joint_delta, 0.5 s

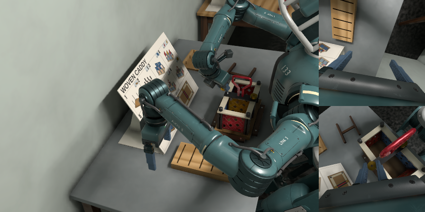R joints 110 5 -104 95 -58 108 -157, 335 -49 141, -25 -49 -83, -89 45 0, 24. L joints 131 70 -114 98 105 -103 27, 418 398 214, 0 0 -100, 0 100 0, 110. Torso joints 280. Base. Camera 116 1028 954, 32 -70 -63, -93 -36 -8

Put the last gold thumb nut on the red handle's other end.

R499500505529510492528477 B500500500
